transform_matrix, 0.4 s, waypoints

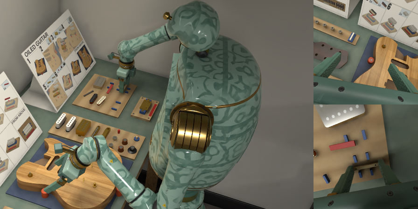R 318 -524 19, 0 0 -100, -22 -98 0, 57. L 446 181 156, 65 0 -76, 0 -100 -1, 110. Base. Camera 125 1158 1341, 1 -77 -64, -99 -11 11
right matrix: 0.977 -0.215 0.003 0.318 -0.215 -0.977 -0.003 -0.524 0.004 0.002 -1.000 0.019; gripper: 0.057
left matrix: 0.759 -0.003 0.651 0.446 -0.007 -1.000 0.004 0.181 0.651 -0.007 -0.759 0.156; gripper: 0.110
base: 0.000 0.000 0.000

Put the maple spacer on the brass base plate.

right matrix: 0.977 -0.214 0.003 0.276 -0.214 -0.977 -0.002 -0.485 0.003 0.002 -1.000 0.060; gripper: 0.047
left matrix: 0.759 -0.003 0.652 0.446 -0.007 -1.000 0.003 0.181 0.652 -0.007 -0.759 0.156
